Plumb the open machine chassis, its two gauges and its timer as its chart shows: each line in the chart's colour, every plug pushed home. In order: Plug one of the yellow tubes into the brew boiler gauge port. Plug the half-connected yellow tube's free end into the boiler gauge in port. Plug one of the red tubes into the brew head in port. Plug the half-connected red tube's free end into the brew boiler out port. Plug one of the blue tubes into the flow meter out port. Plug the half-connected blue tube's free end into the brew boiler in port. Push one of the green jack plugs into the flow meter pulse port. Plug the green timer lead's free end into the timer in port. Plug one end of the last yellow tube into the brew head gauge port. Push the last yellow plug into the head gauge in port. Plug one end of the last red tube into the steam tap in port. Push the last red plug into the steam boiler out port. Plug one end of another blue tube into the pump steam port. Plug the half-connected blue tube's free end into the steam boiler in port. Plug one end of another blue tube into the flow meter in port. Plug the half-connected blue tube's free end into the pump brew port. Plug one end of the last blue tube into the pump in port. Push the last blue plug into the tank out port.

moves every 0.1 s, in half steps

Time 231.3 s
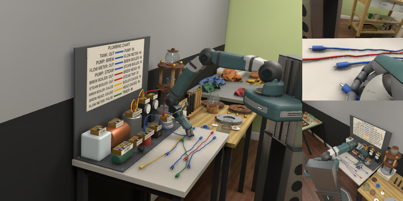C516 R568695750533591525536512408000t518534605i519556602m506543573e579574731

R500512500i498510506
Ri498511508
R500512500t500501500i497512509
Rt500501500i497512510
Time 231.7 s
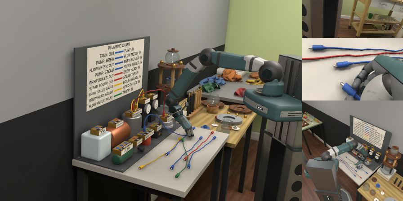C516 R568696750533591525536512408008t517530607i518563607m506543574e579575731

Ri499505504
Ri499501502
Rt500505500i501494500
Ri501494499
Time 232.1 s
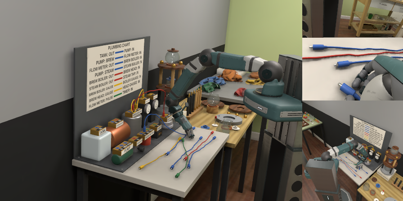C516 R568696750533591525536512408007t517532607i517565609m506543574e580575732

Rt500503500i501494499
Rt500499500
Rt500498499i500498499
Rt500501498i500497499m500500498
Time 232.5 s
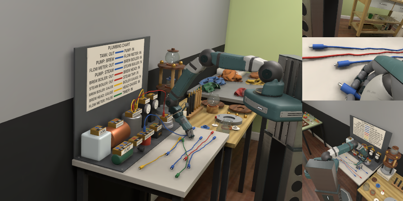C516 R568697750533591525536512408004t517533607i518560607m506543574e580576732

Rt501504497i501496498m500500497
Rm500500497
Rt501505498i501496499m500500497
Rt500503499i500498500m500500497
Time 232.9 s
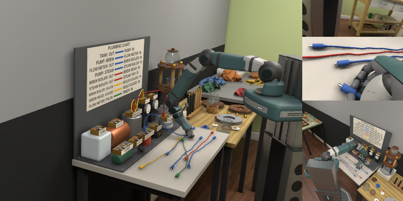C516 R568697750533591525536512408002t518534605i519558607m506543570e579576732

Rm500500497
Rm500500497
Ri500497499m500500497
R498496499t501507497i501493498m500501498
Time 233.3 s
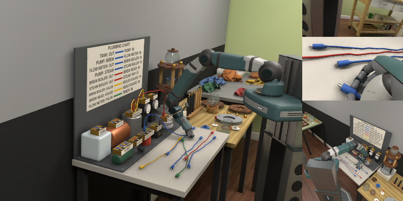C516 R568697750533591525536512408002t518534606i519558607m507543566e579576732

R498482499t502514493i502487494
R497464497503500503500t502518490i503484490m500501499
R494450493509502505500t502514493i503487492m500501498
R489442489514504509500t502509495i502491494m500500497
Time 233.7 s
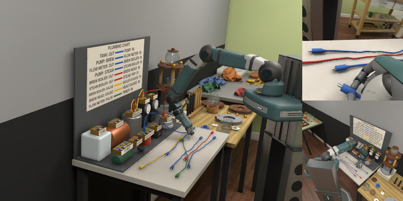C516 R567691750531591527535515408001t517535606i518558608m506545564e580568730

R480438484521506517500t501507496i501492496m500501498
R472434479529508526500
R464428471535512532500t501508496
R458424469536516540500
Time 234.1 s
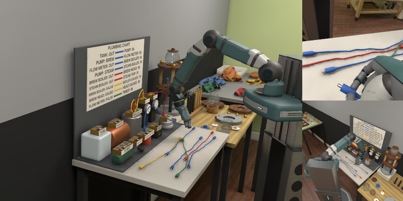C516 R561677746518588543525538411002t518535606i518558608m506546562e582547722

R456424468535518543500
R458428469530520546500
R459434472526520549500
R458440471523520552500
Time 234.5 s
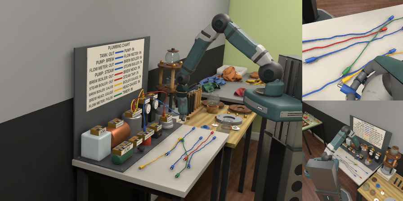C516 R551662740498579561497561421002t518535606i518558608m506546562e589526711

R456446468519520552500
R455452468514520553500
R454460470511518556500
R455468468508516557500t501510495i502491494
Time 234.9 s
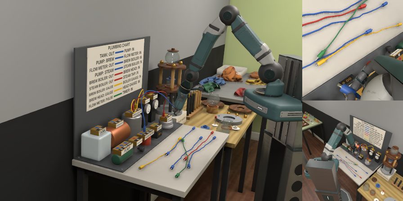C516 R542651735480567572462562431002t518535606i518558608m506546562e595517703

R455476468504516557500t501512494i502489493
R456482470501516558500t502514492i503487491
R453486471497514559500t502516491i503485490
R451490473495512558500t503518490i504483489
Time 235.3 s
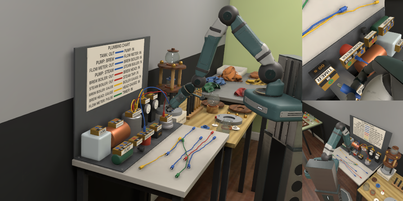C516 R532646729464555576433541438002t518535605i519558608m506546562e593519700

R443490474493508557500t503519489i504483488
R431492480492506555500
R416492491492504548500
R404494504495502536500
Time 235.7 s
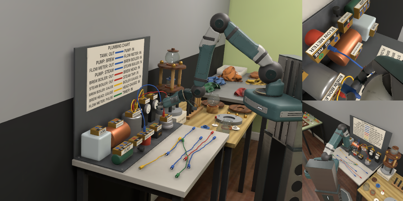C516 R518644726450543575419509441001t518535606i518558608m506546562e583529699

R400496515497500518500
R402500522500500506500
R405500524
R414500523
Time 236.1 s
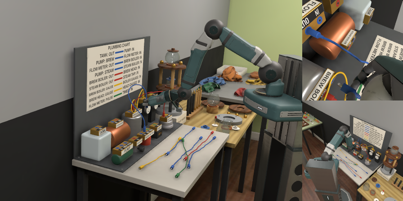C516 R498643730447539575419502442001t518535606i518558608m506546562e578536700

R429498518
R445500515
R456498513500500500500
R463500512
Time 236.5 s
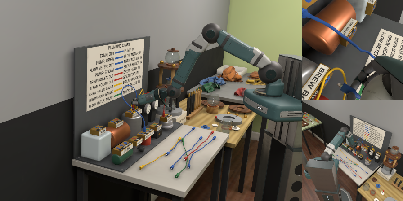C516 R485643734447539576419502442001t518535606i518558608m506546562e575541701

R465500512
R467500513
R466500515500500500500
R470502512
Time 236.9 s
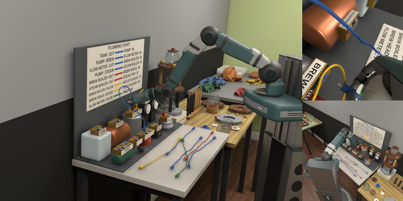C516 R478643737448539576418502442001t518535606i518558608m506546562e574544702

R482512508
R493520502500500500500
R498522499
R501520498
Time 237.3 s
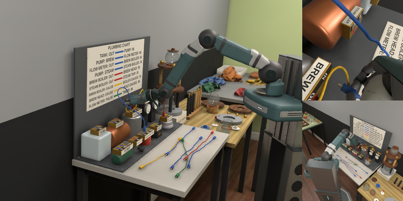C516 R476647738448539576418502443001t518535606i518558608m506546562e572548703

Rt502519488i504481487
hold
hold
hold
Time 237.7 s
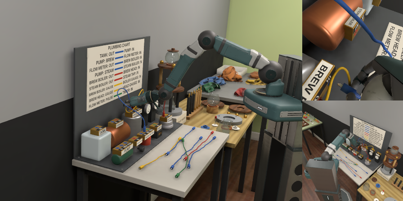C516 R476648738448539576418502443001t517536605i519558608m506546562e572549703

hold
hold
hold
R502504501501500503500t504523485i505478484
R502508501504500506500t504526482i505475481
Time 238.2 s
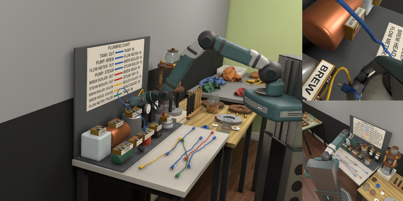C516 R476648738447538576418501443001t518536606i519558608m506546562e572549703

R502512501508498507500
R500512500509498510500t504526481i506475480
R501510498509498510500t504527481i506474480
R503508499
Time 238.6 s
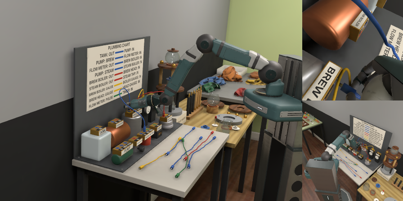C516 R476650738444530577419500441000t517536606i518557608m506546562e570554703

R500504500503500503500
hold
R500500500
hold
R500500500501500498500
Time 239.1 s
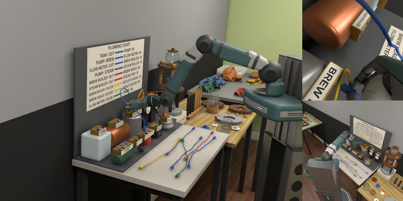C516 R476650738444529578419499441000t517536606i518557608m506546562e570555703

R501500498501500496500
R503500499500500494500
R503504499500500494500
R500506500500500494500
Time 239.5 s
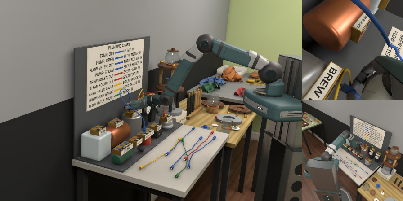C516 R476651738444530577419502441000t517536606i518557608m506546562e570554703

R500508500
R502510501
R504514501
R503516503
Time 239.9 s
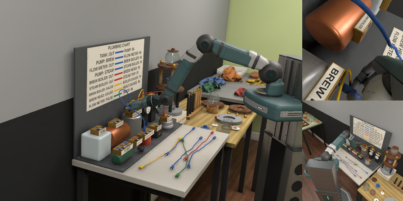C516 R476652738445531577419503441000t517536606i518557609m506546562e570554703

R504516501
Rt506527480i507473478
hold
hold
